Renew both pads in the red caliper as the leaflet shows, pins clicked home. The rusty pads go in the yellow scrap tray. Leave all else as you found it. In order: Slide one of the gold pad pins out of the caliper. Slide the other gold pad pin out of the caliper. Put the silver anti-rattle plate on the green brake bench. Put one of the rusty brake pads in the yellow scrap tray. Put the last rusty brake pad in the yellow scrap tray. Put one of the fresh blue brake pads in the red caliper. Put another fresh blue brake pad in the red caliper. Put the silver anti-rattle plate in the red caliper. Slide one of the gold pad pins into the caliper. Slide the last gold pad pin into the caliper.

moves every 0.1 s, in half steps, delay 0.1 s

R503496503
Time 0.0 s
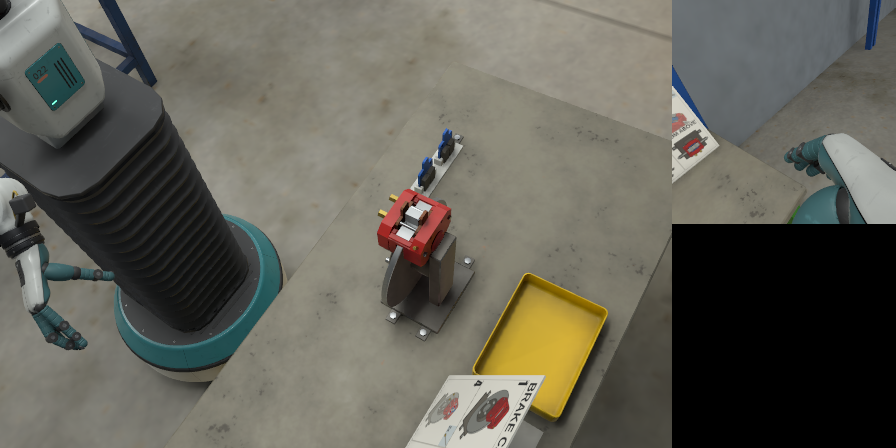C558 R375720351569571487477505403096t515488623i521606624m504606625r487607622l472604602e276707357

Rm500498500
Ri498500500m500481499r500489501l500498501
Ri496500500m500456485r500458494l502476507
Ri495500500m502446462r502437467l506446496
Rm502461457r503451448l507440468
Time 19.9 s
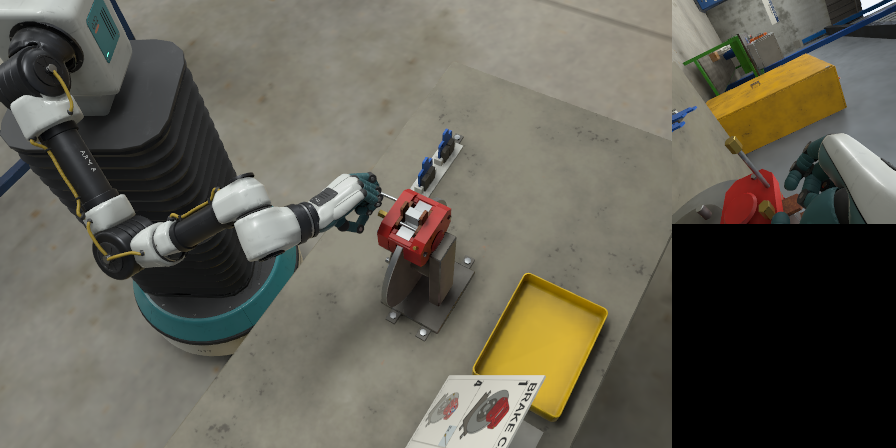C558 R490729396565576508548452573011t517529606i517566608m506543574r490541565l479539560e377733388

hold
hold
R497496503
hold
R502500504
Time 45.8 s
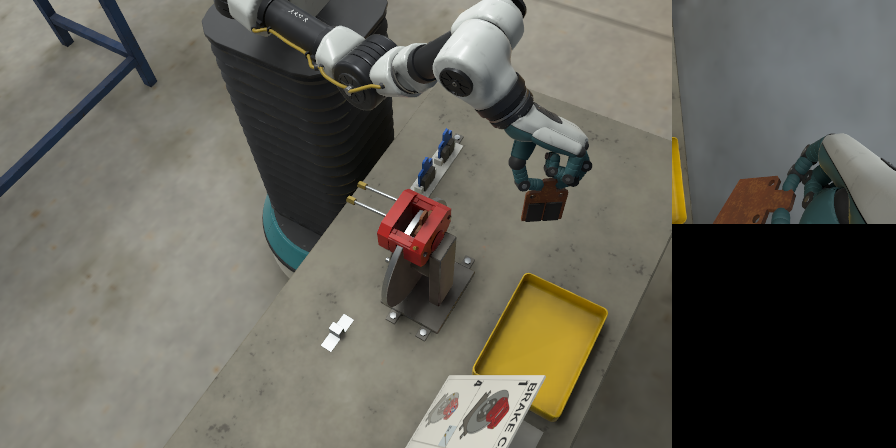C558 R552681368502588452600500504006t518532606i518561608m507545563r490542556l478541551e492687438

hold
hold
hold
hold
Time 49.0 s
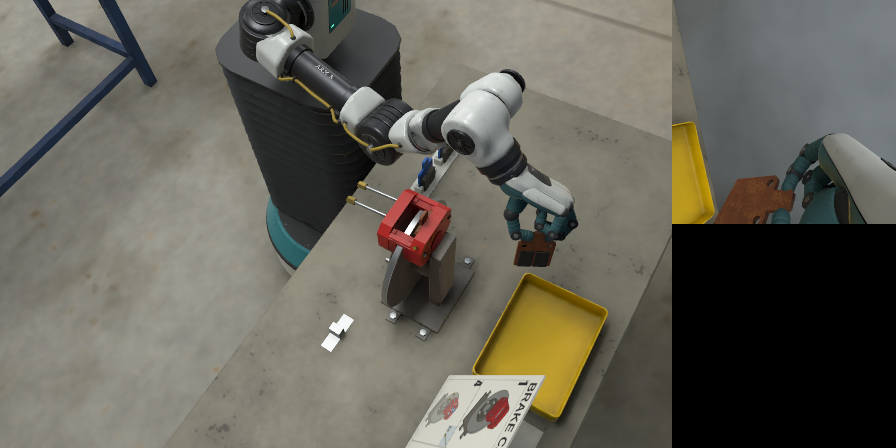C558 R553715366495586449599499489006t518532606i519561608m507545563r490543556l478541551e498726438

R510594495486538498500
R511596500486538498500
R510594498484538496500
R507592498483538495500
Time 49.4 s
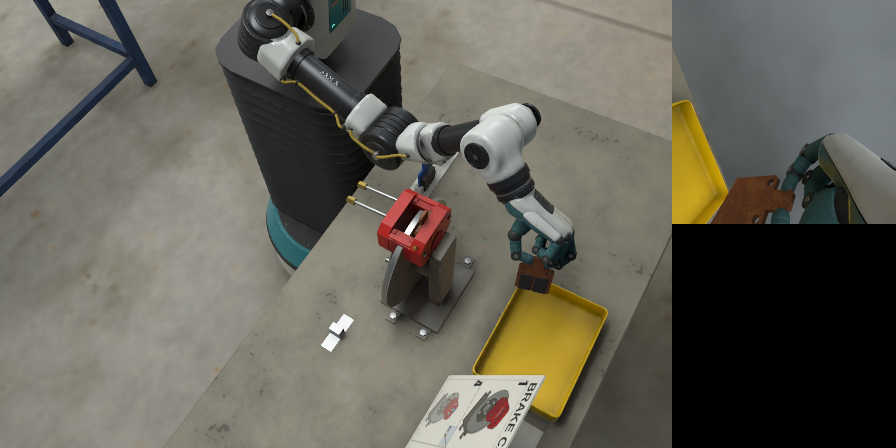C558 R555734365483582445594496465006t518532606i519561608m507545563r490543556l478541551e499740445

R503588497483536492500
R498584496483534489500
R496578496484532488500
R493572496484528488500
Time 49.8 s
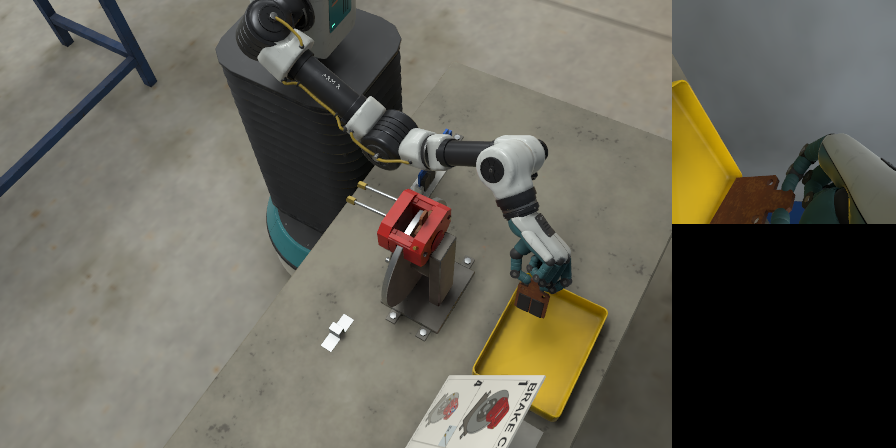C558 R555751364473577442582487444006t518531606i519561608m507545563r490543556l478541551e497751453

R493562496487522488500
R496548499490514490500
R497530500493508493500
R499514501
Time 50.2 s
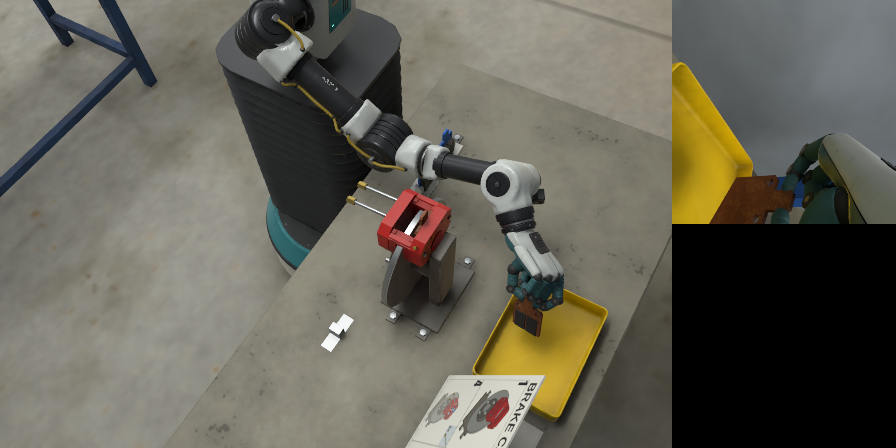C558 R554764362469574440571476434006t518531606i519561608m507545563r490543556l478541551e494757456

hold
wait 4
R499494501
hold
hold
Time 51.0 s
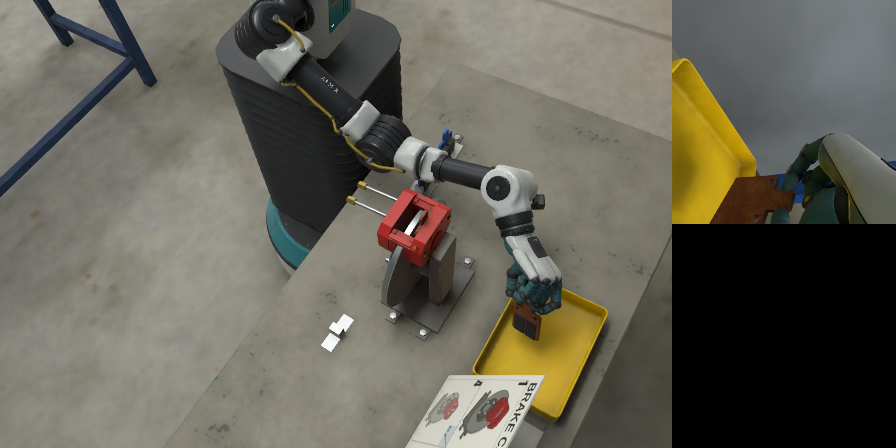C558 R554766362470574440570474433006t518531606i519561608m507545563r490543556l478541551e494758457

hold
R499504501
R499516501
R499536499
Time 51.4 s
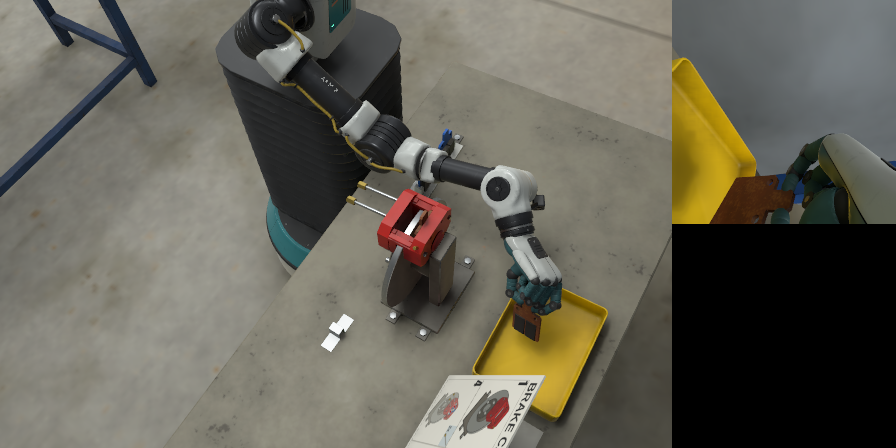C558 R554767362470574440570474433006t518531606i519561608m507545563r490543556l478541551e494758456

R500546497
R504552498
R511542502
R522528515
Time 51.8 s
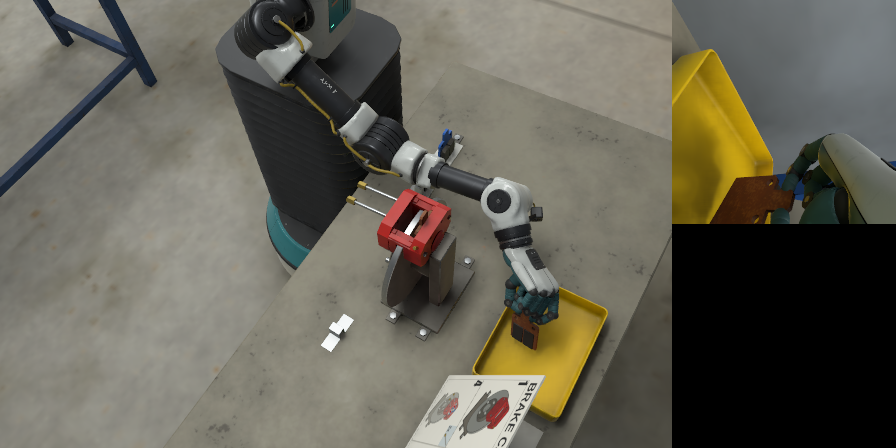C558 R555777361469574440570474433006t518531606i519561608m507545563r490543556l478541551e492759457

R531518529
R535520538
R538520538
R538522535
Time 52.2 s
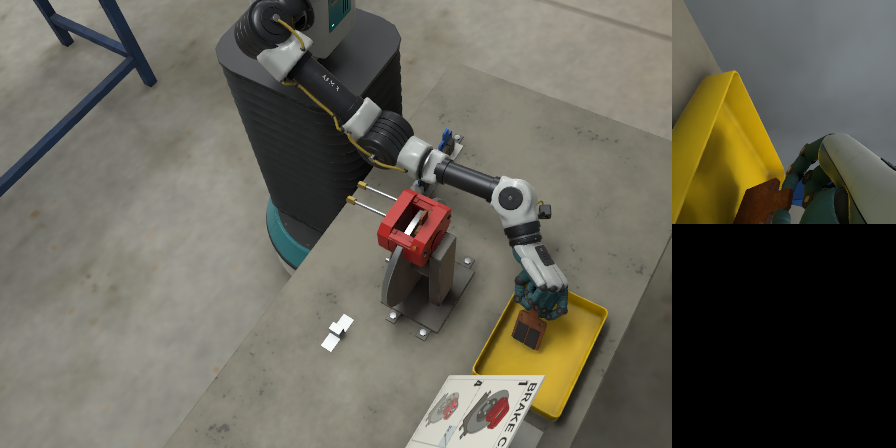C558 R561781365469573439570474433006t517532607i519561608m507545563r490543556l478541551e495758458

R537520534
R529518527
R522514520t502513494i502485491
R510506510t501505498i501495497
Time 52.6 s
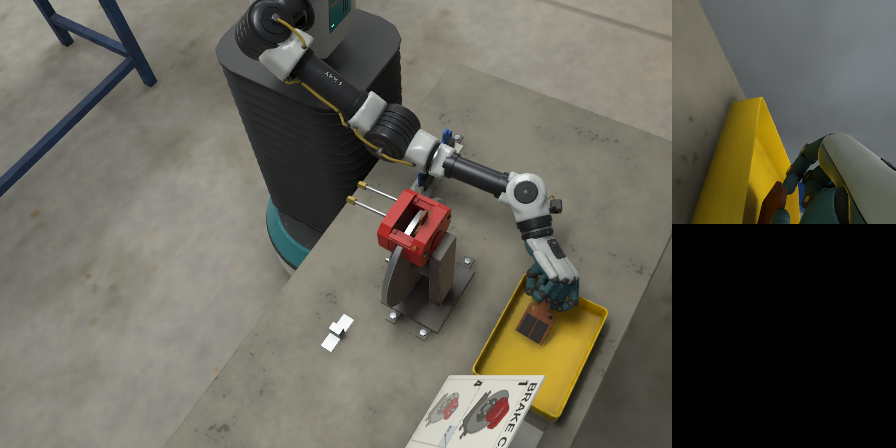C558 R567785371469573439570474433006t517531607i519561608m507545563r490543556l478541551e499755461

Rt500499500i500501500
Rt500497500i498503500
Rt500494500i499505500
Rt500493500i498509500m500499505r500498504l500499504
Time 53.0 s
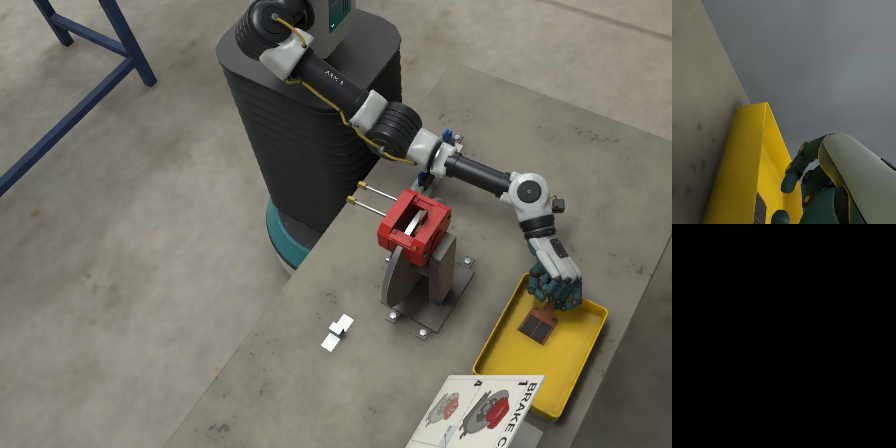C558 R568786371470574439570474433009t517529607i519563608m507545563r490543556l478541551e500754461

Ri498506499m500499506r500499504l500499503
Rm499500507r500498507l501498505
Rm499500506l501500503
Rm500500505r500500503l500500503
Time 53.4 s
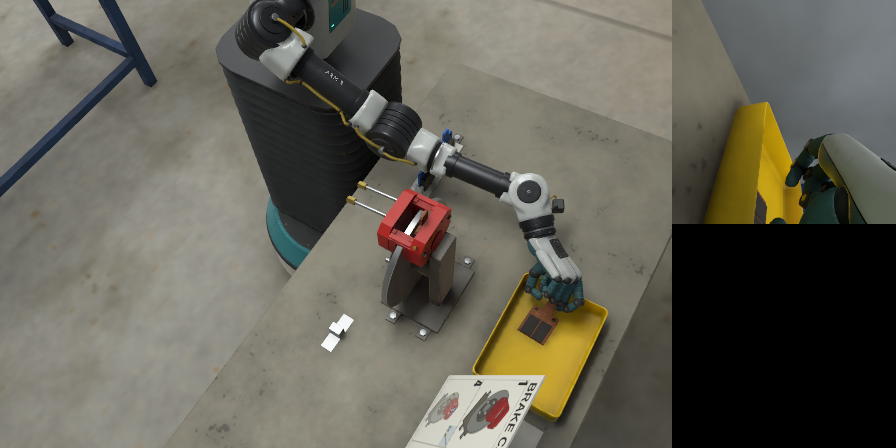C558 R568786371470574440570474433018t517523607i517570607m506544570r490541562l478539555e499754461

Rr500500502l500500503
Rm500500502r500500502l500500502
hold
Rr500500501l501500501
R499490504
R499480504r500500501
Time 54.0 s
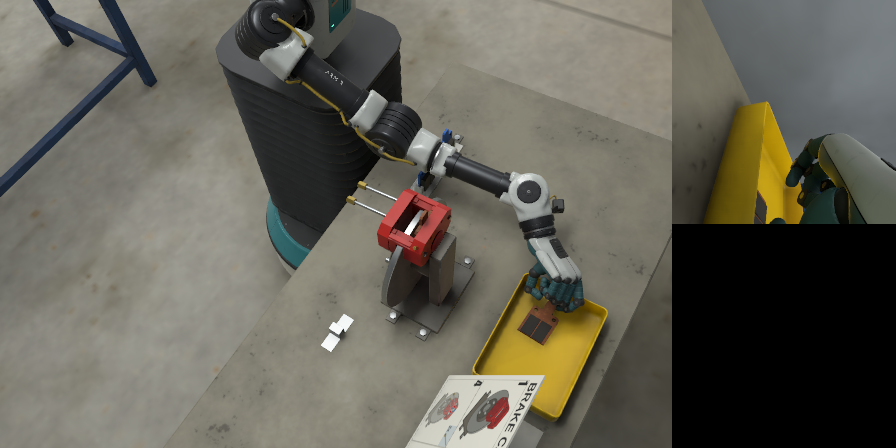C558 R568786371470574440570474433018t517523607i517570607m506544574r490540565l478540559e499754461

R500460503
R500440503l500499500
R496420507501494501500
R489414517503482506500
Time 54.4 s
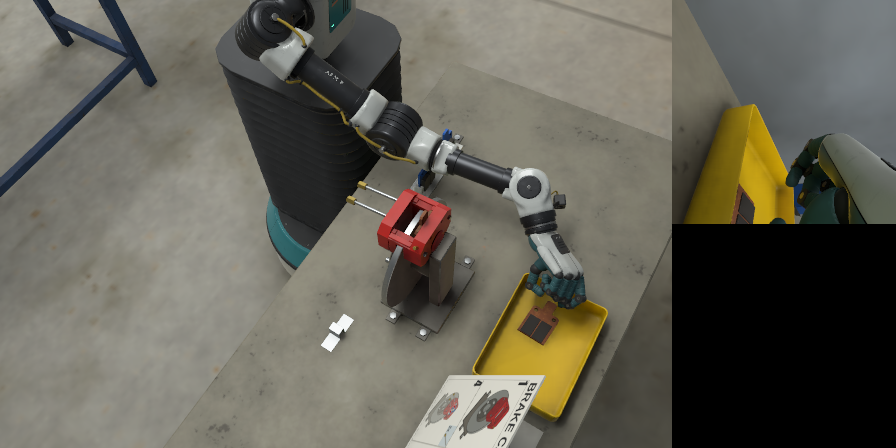C558 R568780371470574439570474433018t517523607i517570607m506544574r490540566l479539559e500754461

R478412526502470507500
R470412529502462507500
R459412533500458506500
R453410533500456503500
